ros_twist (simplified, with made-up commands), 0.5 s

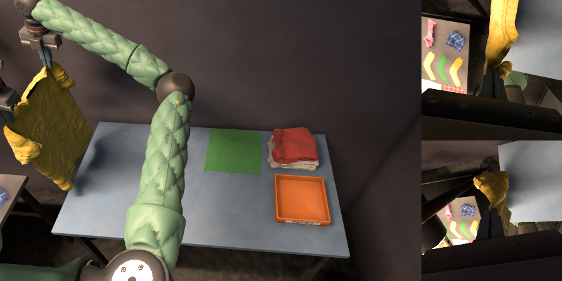R 858 69 470, -3 18 -98, -18 -97 -18, 3. L 600 134 471, 11 14 -98, -30 -94 -17, 2. Base. Camera -86 -366 1097, 63 -9 -77, -15 -99 -1

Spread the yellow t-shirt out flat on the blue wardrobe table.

right_twist: {linear: {x: 0.000, y: -0.001, z: 0.000}, angular: {x: 0.00, y: 0.00, z: 0.00}}
right_gripper: {position: 0.005}
left_twist: {linear: {x: -0.001, y: -0.001, z: 0.000}, angular: {x: 0.00, y: 0.00, z: 0.00}}
left_gripper: {position: 0.000}
cmd_vel: {linear: {x: 0.000, y: 0.000}, angular: {z: 0.000}}
